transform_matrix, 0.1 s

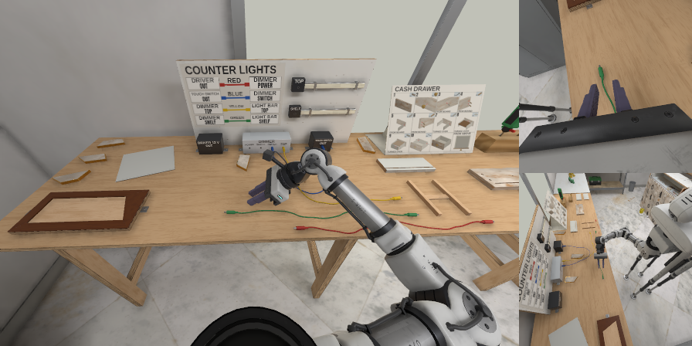R 643 -12 73, 11 73 -67, 99 -14 0, 26. Base. Head -4 41. Camera 254 -6 509, 75 -5 -66, -7 -100 0
matrix: 0.093 0.990 0.110 0.643 0.663 -0.144 0.735 -0.012 0.743 0.005 -0.669 0.073; gripper: 0.026
base: 0.000 0.000 0.000
head: -0.070 0.715

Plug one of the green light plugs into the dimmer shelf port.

matrix: 0.070 0.995 0.069 0.634 0.664 -0.099 0.741 -0.006 0.745 -0.006 -0.667 0.069
